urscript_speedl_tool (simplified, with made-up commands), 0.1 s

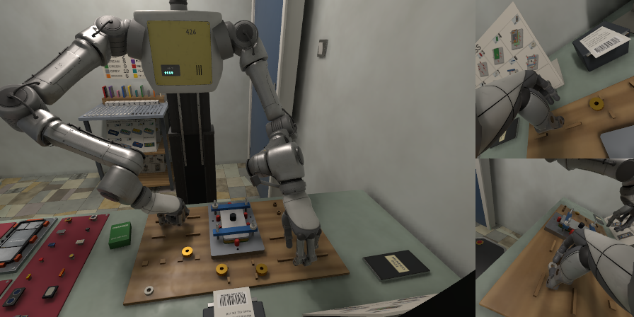R -201 528 589, 3 98 20, 99 -6 14, 4, tips 17 36 122, 19 64 123, 7 47 74, -11 44 65. L 144 469 420, 0 100 0, -32 0 95, 35, tips 14 -25 134, 25 -75 136, 7 -76 135, -11 -44 71. Base. Camera 544, 0 45 89, 100 -1 0

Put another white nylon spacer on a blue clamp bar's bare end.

right: speedl(in_tool([0.001, -0.001, -0.014, 0.00, 0.00, 0.00]), a=5)
right: rq_move(255)
right: set_thumb([0.000, 0.000, 0.000])
right: set_index([0.000, 0.000, 0.000])
right: set_middle([0.000, 0.000, 0.000])
right: set_ring([0.000, 0.000, 0.000])
left: speedl(in_tool([0.000, 0.000, 0.000, 0.00, 0.00, 0.00]), a=5)
left: rq_move(168)
left: set_thumb([0.000, 0.000, 0.000])
left: set_index([0.000, 0.000, 0.000])
left: set_middle([0.000, 0.000, 0.000])
left: set_ring([0.000, 0.000, 0.000])
set_base([0.000, 0.000, 0.00])
